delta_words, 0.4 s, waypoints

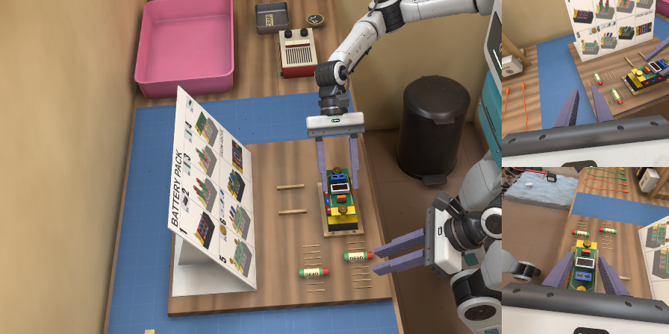R 106 1146 942, 3 72 -70, -100 0 -4, 60. L 162 1073 682, -73 67 15, 20 0 98, 30. Base. Camera 1266, -7 75 66, 100 9 0

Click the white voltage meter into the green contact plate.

R right 30 up 60 away 78 L right 0 B500500500
